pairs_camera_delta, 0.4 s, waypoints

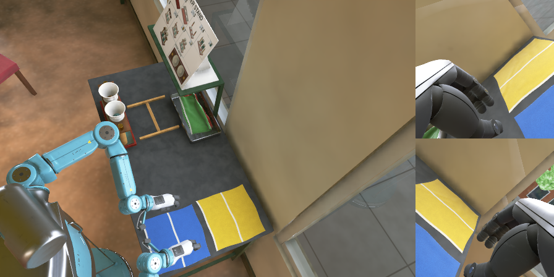R -79 447 1306, 18 38 91, 90 -44 0, 37, tips 15 21 125, 21 73 126, 4 73 125. L -155 290 1385, 19 38 91, -90 43 0, 23, tips 15 -28 125, 21 -66 126, 4 -66 126. Base. Camera 1500, 10 -50 -86

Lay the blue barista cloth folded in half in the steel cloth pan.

R: position x=-6 y=+23 z=+26 rotation rx=-2.7 ry=-4.7 rz=+2.9 grip=+18 thumb thumb_x=+0 thumb_y=-8 thumb_z=+0 index index_x=+0 index_y=+9 index_z=+0 middle middle_x=+0 middle_y=+9 middle_z=+0 | L: position x=-4 y=+15 z=+17 rotation rx=-1.9 ry=-3.6 rz=+1.9 grip=+5 thumb thumb_x=+0 thumb_y=+3 thumb_z=+0 index index_x=+0 index_y=-2 index_z=+0 middle middle_x=+0 middle_y=-3 middle_z=+0
